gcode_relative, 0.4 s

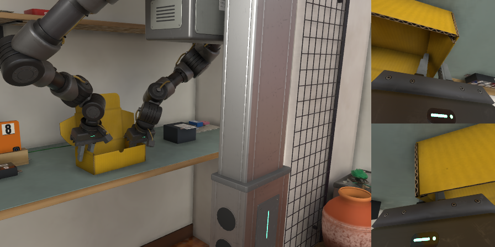R 463 -8 24, 56 1 -83, -2 100 1, 9. L 460 200 46, 40 1 -92, -2 100 0, 23. Base. Camera -597 725 415, 70 -68 -21, -69 -72 2

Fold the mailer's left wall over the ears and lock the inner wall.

T1 G91 G1 X0.0 Y0.0 Z0.0 A0.0 B0.0 C0.0 S7.1
T2 G91 G1 X7.4 Y3.5 Z-8.8 A0.0 B-10.1 C0.0 S18.9
